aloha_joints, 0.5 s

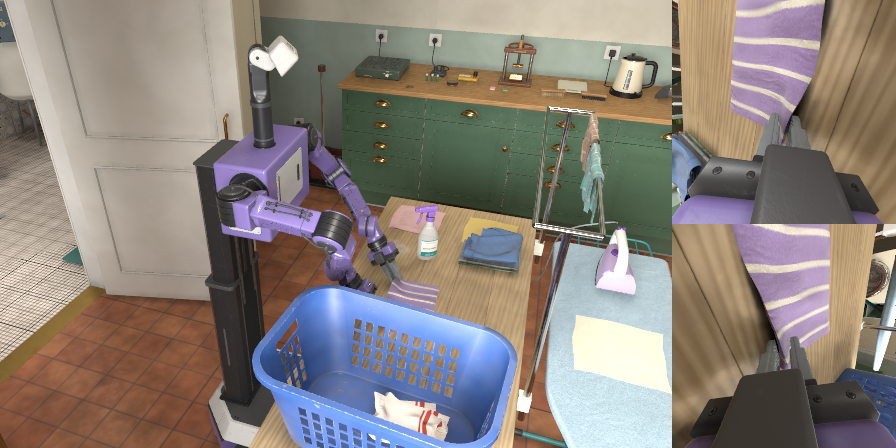R joints 93 8 35 110 -134 -78 73, 451 -76 824, 68 -1 -73, 73 -1 68, 20. L joints 13 45 126 115 -150 -66 -11, 458 127 825, 56 -20 -80, -82 -1 -57, 17. Torso joints 840. Base. Camera 761 -1435 2032, -27 80 -53, 95 31 -1
[0.233, 0.780, 2.198, 2.015, -2.625, -1.160, -0.191, 0.18, 1.615, 0.140, 0.614, 1.927, -2.330, -1.369, 1.271, 0.21, 0.840, 0.000, 0.000, 0.000]

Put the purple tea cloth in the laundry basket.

[0.337, 0.759, 2.155, 2.083, -2.340, -1.582, 0.116, 0.21, 1.622, 0.130, 0.718, 1.967, -2.066, -1.460, 1.329, 0.37, 0.841, 0.000, 0.000, 0.000]
